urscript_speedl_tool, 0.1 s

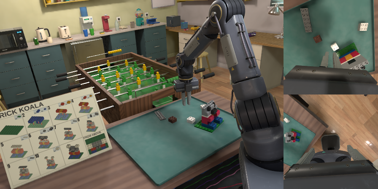R 643 263 869, 0 100 0, 96 0 -28, 110. L 172 524 1011, 0 100 -1, 99 0 15, 14. Base. Camera 642, -4 41 91, 100 10 0

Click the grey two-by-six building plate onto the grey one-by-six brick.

speedl(in_tool([-0.004, -0.001, -0.002, 0.00, 0.00, 0.00]), a=5) # right
rq_move(0) # right
speedl(in_tool([0.143, -0.156, 0.070, 0.04, 0.00, -0.27]), a=5) # left
rq_move(224) # left
set_base([0.000, 0.000, 0.00])
